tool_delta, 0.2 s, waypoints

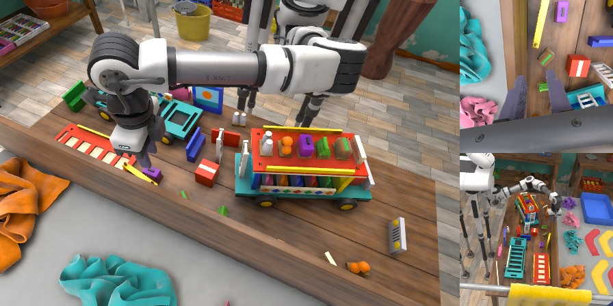R -142 451 298, -1 100 0, 14 0 99, 27. Base. Camera 721, 5 82 57, 100 -6 0

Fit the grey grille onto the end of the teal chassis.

R442501508500499486500 B500500500
